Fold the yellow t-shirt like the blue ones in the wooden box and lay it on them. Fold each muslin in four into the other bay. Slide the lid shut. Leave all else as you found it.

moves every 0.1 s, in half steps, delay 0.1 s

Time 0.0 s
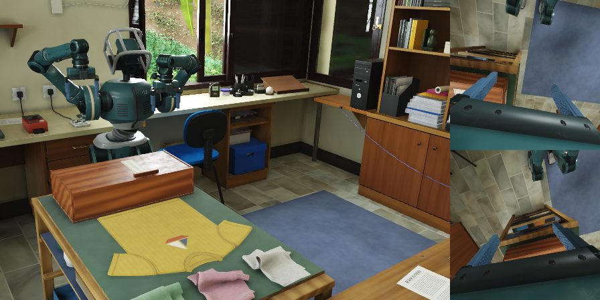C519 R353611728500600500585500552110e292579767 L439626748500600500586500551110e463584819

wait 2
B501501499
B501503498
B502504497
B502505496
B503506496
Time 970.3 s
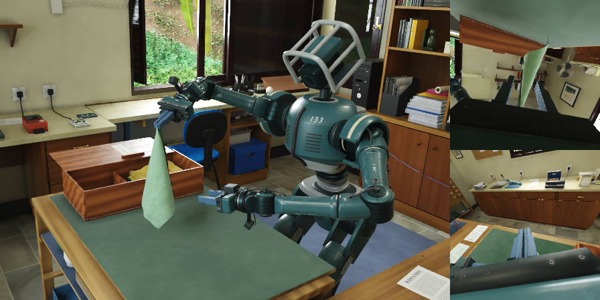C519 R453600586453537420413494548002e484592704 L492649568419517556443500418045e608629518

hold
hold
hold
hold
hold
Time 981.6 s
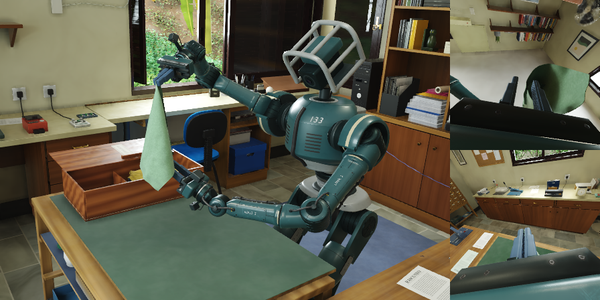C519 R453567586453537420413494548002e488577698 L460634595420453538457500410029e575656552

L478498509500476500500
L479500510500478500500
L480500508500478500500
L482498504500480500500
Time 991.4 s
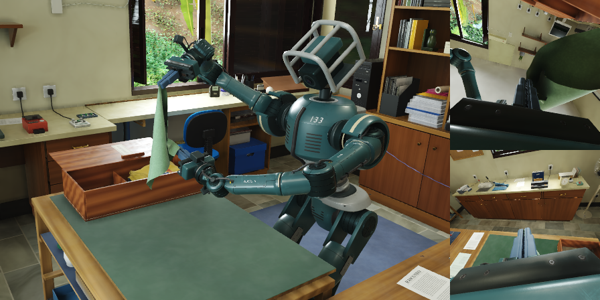C519 R455571595442546433423495563002e490574701 L468621597436476573424507436002e572619534

R509514518508518493500 L523506489478502491500
R512514517506518492500 L524506488479502489500
R512516517505520491500 L524506488480500490500e521446486
R512516517505522489500 L523506489480498490500
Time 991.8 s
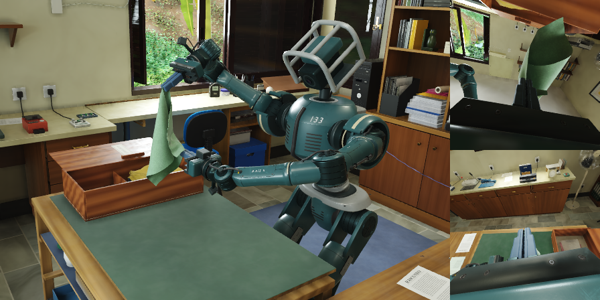C519 R457574600435553445433496574002e492571700 L474623594435495576424501435002e578606528

R512516515507522490500 L523506489483498489500
R514516516508522488500 L524506488485500490500
R514518516506524488500 L524506488485500490500
R512518515506526488500 L525506490485500490500
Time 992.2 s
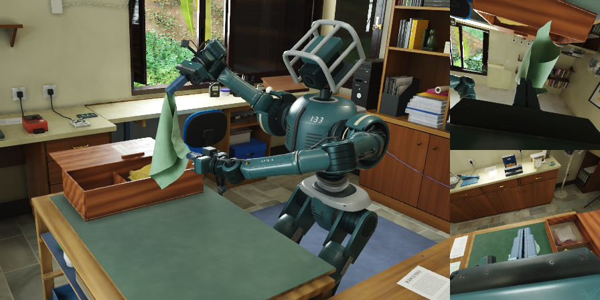C519 R460578603432561459446496584002e493567697 L479624592435509575424499435002e583597526

R512518515506526488500 L525504490485500490500
R515518514505526487500e511482479 L524504488485500490500
R515520514503526486500e512482481 L524504488487500491500
R515518514503526486500 L525504490487500491500
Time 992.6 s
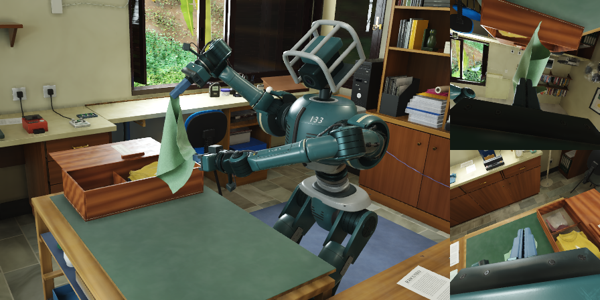C519 R464582607432569475463498593002e495564692 L485625589436522573424497435002e587587526

R515518514503526486500 L523504489487500491500
R515520514501526485500 L523504489487500491500
R514522512501524485500 L524504492487500491500
R514520512501524485500 L522504491487500491500
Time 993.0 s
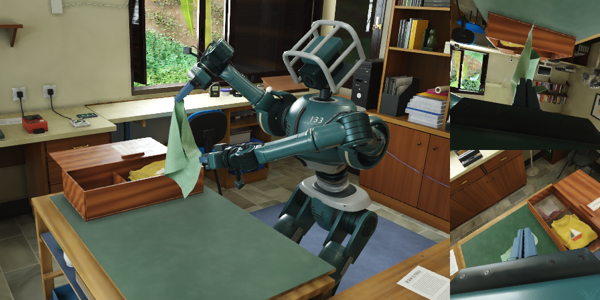C519 R467586610436576488482499598002e496563688 L490626587437533570424495435002e591579528

R515520510499524484500 L522504491485500490500
R515522510496524485500 L522504491485498490500
R515522510496524487500 L522502491487496491500
R516520508494524486500 L522502491487496491500
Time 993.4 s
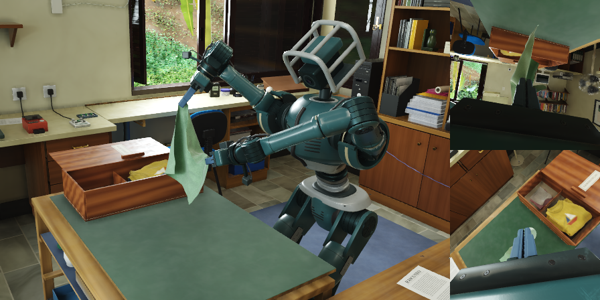C519 R470590612443582497497502600002e496563686 L494627585439543566425494434002e593572531

R516520508494524486500 L521504493487498491500
R516522508494524486500e506492501 L521504493487498491500
R516522508492524485500e511486505 L521502493484496492500
R516520508491522487500e505492507 L521500493484496492500
